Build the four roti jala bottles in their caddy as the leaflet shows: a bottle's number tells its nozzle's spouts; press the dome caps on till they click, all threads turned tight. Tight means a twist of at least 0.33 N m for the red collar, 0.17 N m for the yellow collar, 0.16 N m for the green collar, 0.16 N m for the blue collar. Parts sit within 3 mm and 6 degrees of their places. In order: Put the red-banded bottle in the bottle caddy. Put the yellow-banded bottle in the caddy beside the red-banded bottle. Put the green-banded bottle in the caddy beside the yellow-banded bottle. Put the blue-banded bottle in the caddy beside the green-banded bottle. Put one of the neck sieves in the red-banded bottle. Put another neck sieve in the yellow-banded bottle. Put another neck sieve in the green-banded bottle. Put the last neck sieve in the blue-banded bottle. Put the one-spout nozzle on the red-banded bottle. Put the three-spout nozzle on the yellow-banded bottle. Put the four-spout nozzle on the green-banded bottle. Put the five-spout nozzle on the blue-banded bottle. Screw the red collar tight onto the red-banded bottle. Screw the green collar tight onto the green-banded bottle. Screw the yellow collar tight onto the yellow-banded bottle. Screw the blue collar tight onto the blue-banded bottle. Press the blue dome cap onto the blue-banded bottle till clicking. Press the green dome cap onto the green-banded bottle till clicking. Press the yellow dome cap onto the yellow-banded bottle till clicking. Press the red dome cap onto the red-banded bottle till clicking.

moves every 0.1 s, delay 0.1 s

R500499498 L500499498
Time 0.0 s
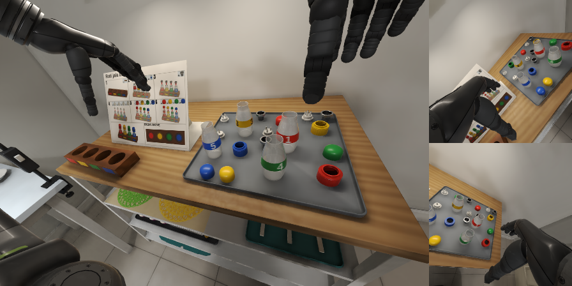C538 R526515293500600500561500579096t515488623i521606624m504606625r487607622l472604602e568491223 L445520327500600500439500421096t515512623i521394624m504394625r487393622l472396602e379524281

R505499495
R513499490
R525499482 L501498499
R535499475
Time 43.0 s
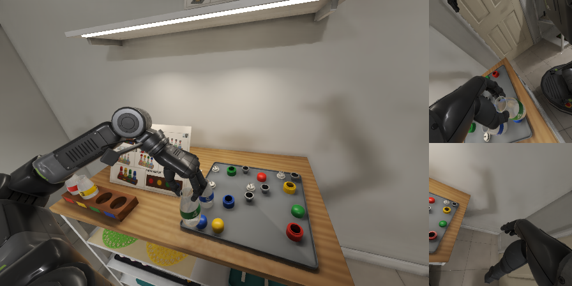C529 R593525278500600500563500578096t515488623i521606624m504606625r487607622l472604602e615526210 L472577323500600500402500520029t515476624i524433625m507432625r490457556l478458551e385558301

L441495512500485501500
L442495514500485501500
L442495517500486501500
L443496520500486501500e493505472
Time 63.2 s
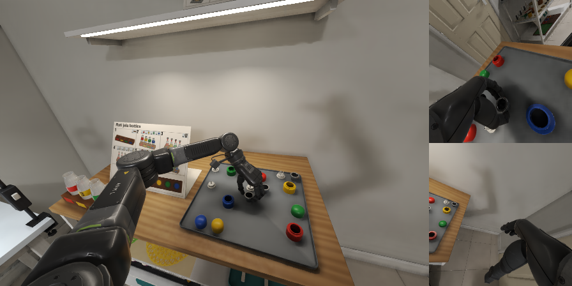C529 R593525278500600500563500578096t515488623i521606624m504606625r487607622l472604602e614526209 L523618355500600501420500561031t515477624i524430626m506430626r490460566l478461560e437568339

Lt501492498i499502499m500503498r500500498l501499498
Lt501487497i499504499m500505498r500500497
Li499505499r500500497l501500497
Lt501488497i499507498m500507498r500500497l500500498
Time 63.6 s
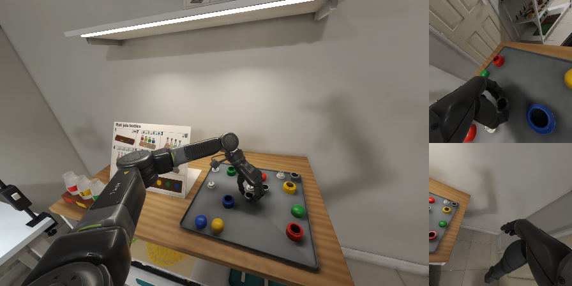C529 R593525278500600500563500578096t515488623i521606624m504606625r487607622l472604602e614526209 L523618355500600501420500561029t515475624i523431625m506431625r490460563l479460558e437568339

Lt501488497i499508498m500508498r500500497l500500498
Lr500500497l500500498
Lt501487497m500507498r500500497l501499498
hold
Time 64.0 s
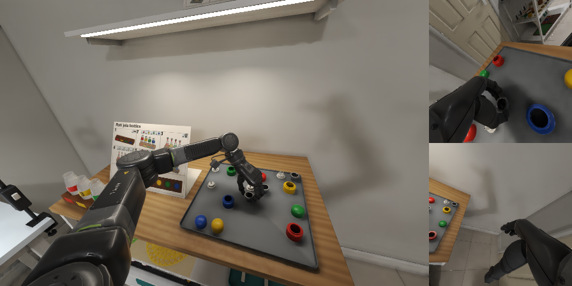C529 R593525278500600500563500578096t515488623i521606624m504606625r487607622l472604602e614526209 L523618355500600501420500560028t515475624i523432625m506431625r490460560l479460555e437568339

Lr500499498l500499498
L500492499
L500482499
L497467499500499500500i500506499r500499498l500499498e497485501
L492454500500497500500e493480500
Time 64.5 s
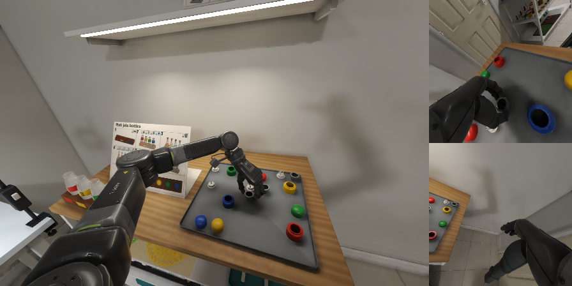C529 R593525278500600500563500578096t515488623i521606624m504606625r487607622l472604602e614526209 L523616355500600501420500561028t515475624i523432625m506431625r490459558l479459552e437568339

L480449501500494500500e480479496
L467453502500489500500r499499499
L453466503500484500500
L446478504500481500500
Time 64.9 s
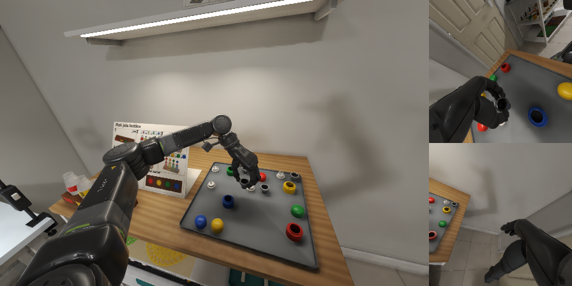C529 R593525278500600500563500578096t515488623i521606624m504606625r487607622l472604602e614526209 L516599356500600501416500554028t515475624i524432625m506431625r490458556l478458551e430560337

L441487505499480500500
L440491505499479500500
L439492505499479501500
L440492505500479501500
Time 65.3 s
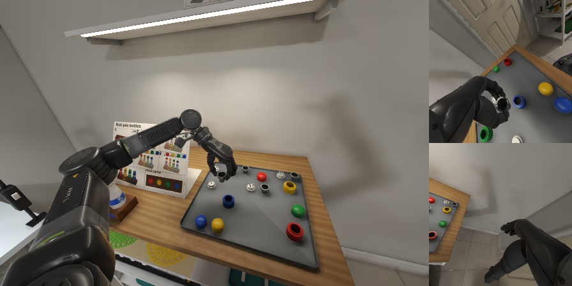C529 R593525278500600500563500578096t515488623i521606624m504606625r487607622l472604602e614526209 L495593358500600500405500531028t515475624i524432625m506431625r490458555l478458551e410559328

L440492505500479501500
L440492505500479500500
L440492505500479500500
L440492505500479500500
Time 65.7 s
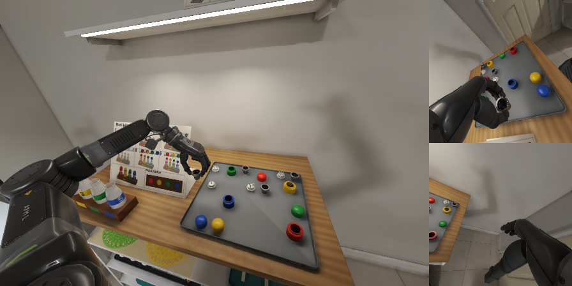C529 R593525278500600500563500578096t515488623i521606624m504606625r487607622l472604602e614526210 L472590360500600500400500503028t515475624i524432625m506431625r490458555l478458551e394558313

L440493505500479501500e475502463
L440492505500479501500
L440492505500479500500
L441492505500479500500
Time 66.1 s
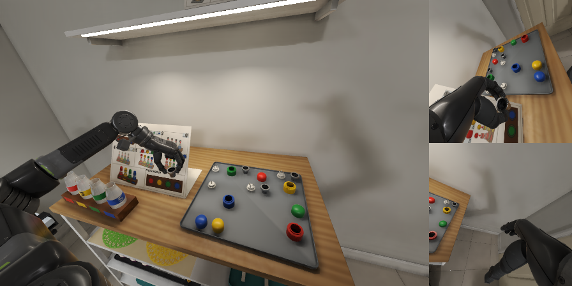C529 R593525278500600500563500578096t515488623i521606624m504606625r487607622l472604602e615526210 L449588362500600500403500475028t515475624i524432625m506431625r490458555l478458551e383558298

L441493505500479501500
L440493505500479501500
L440492506500480501500e492501477
L440492506500479500500e494502481
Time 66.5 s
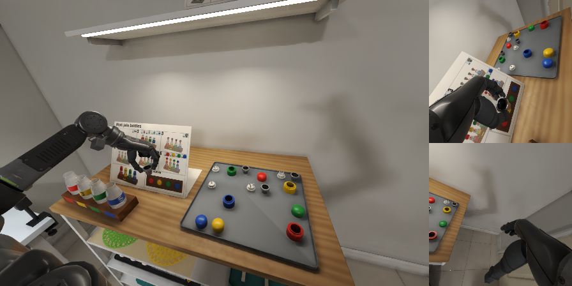C529 R593525278500600500563500578096t515488623i521606624m504606625r487607622l472604602e615526210 L426585364500600500414500450028t515475624i524432625m506431625r490458555l478458551e378558286

L440492506500479500500
L441493505500479501500
L440492505500479501500
L440492505500479501500
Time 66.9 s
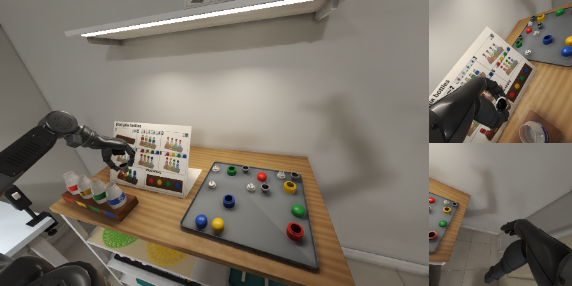C529 R593525278500600500563500578096t515488623i521606624m504606625r487607622l472604602e615526210 L403583366500600500430500428028t515475624i524432625m506431625r490458555l478458551e376558279

L441492506500479501500
L441492506500479501500
L441492506500479501500
L441493506500479501500
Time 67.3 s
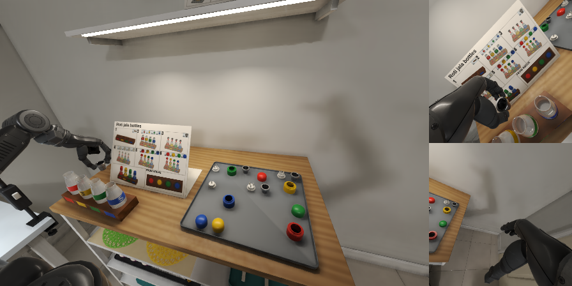C529 R593525278500600500563500578096t515488623i521606624m504606625r487607622l472604602e615526210 L380580369500600499453499412028t515475624i524432625m506431625r490458555l478458551e376556277

L442493506500479501500
L442492506501479501500
L444495506501480501500
L446500506500481501500
